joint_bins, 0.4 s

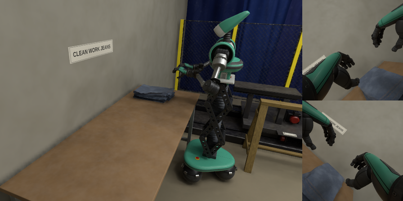R joints 17 67 -63 136 -51 -46 96, 403 -105 1088, 71 24 -67, 61 28 74, 45, tips 15 17 125, 21 77 126, 4 77 126, -13 77 122, -28 80 109. L joints 3 46 -50 135 -47 -46 74, 400 51 1094, 72 -21 -66, -62 24 -75, 46, tips 15 -17 124, 21 -77 125, 4 -77 126, -12 -78 122, -28 -80 109. Torso joints 424. Base. Camera -58 1935 1620, 32 -86 -39, -93 -37 4

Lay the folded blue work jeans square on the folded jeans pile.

123 136 129 132 120 127 136 159 129 123 128 128 133 128 128 133 128 128 133 128 128 132 128 120 138 133 133 122 131 137 160 128 133 128 128 123 128 128 123 128 128 123 128 129 124 128 128 128 128 128
